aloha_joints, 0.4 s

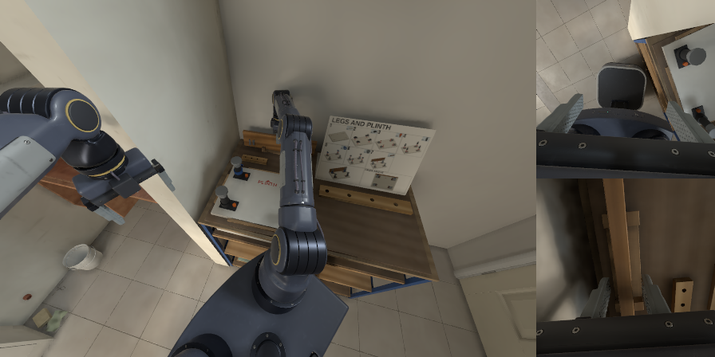R joints 41 56 -5 31 -11 79 -72, 502 -645 100, -1 0 -100, -49 87 0, 40. L joints -44 25 0 80 -14 89 47, 377 -15 366, 0 0 -100, 0 -100 0, 110. Torso joints 580. Base. Head -46 52. Camera 25 -57 727, 42 -44 -79, -73 -69 0
[-0.773, 0.431, 0.008, 1.404, -0.249, 1.559, 0.816, 1.00, 0.709, 0.986, -0.088, 0.536, -0.187, 1.385, -1.251, 0.37, 0.580, 0.000, 0.000, 0.000, -0.811, 0.909]

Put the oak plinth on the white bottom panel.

[-0.773, 0.431, 0.008, 1.404, -0.249, 1.559, 0.816, 1.00, 0.709, 0.986, -0.088, 0.536, -0.187, 1.385, -1.251, 0.00, 0.580, 0.000, 0.000, 0.000, -0.810, 0.908]
